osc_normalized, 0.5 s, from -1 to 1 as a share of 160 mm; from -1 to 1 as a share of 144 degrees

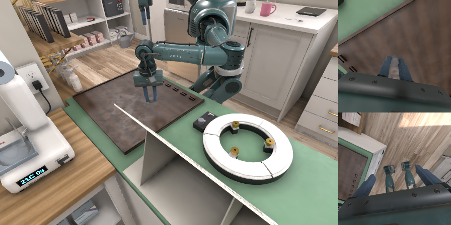R 415 -28 234, 0 0 -100, 0 -100 0, 110. L 300 558 79, 1 1 -100, 99 15 1, 23. Base. Camera 130 1200 559, 11 -75 -65, -99 -11 -5

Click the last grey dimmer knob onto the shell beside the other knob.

[0.000, 0.000, 0.000, 0.000, 0.000, 0.000, -1.00, -0.802, 0.149, 0.002, -0.002, 0.001, 0.078, 1.00, 0.000, 0.000, 0.000]
